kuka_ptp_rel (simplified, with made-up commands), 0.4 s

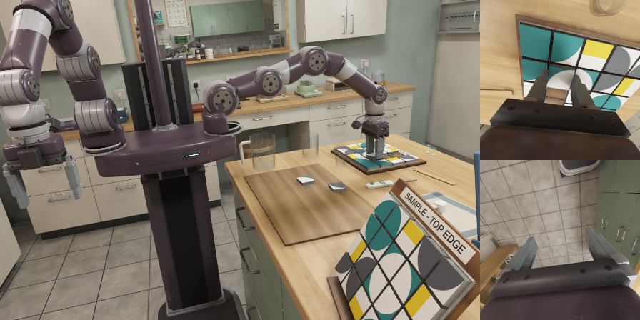R joints 9 13 13 104 0 50 -9, 424 -243 232, 0 0 -100, 0 100 0, 94. L joints 88 78 -18 67 0 50 2, 75 746 42, 0 4 -100, -100 -1 0, 45. Torso joints 778. Base. Camera 1134 23 515, -92 18 -35, 23 97 -9

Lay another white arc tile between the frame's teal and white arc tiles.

L: PTP_REL {A1 0.12, A2 0.19, A3 0.20, A4 0.11, A5 0.33, A6 -0.79, A7 -0.32}
L: GRIP(60.1)
